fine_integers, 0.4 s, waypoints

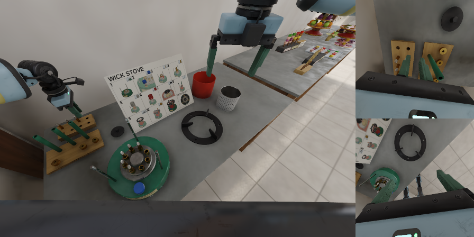R 499 -147 373, 0 0 -100, 0 -100 0, 110. L 565 479 125, 0 0 -100, -87 -49 0, 23. Base. Camera 183 0 544, 64 0 -77, 1 -100 0
49931,-14650,37294,-31406,-18,-15,11000,56464,47873,12525,27053,-15904,4,2296,0,0,0

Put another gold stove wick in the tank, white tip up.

49910,-14666,37288,-31405,-18,-6,11000,59079,55138,8821,27585,-15115,162,2296,-2,5,1
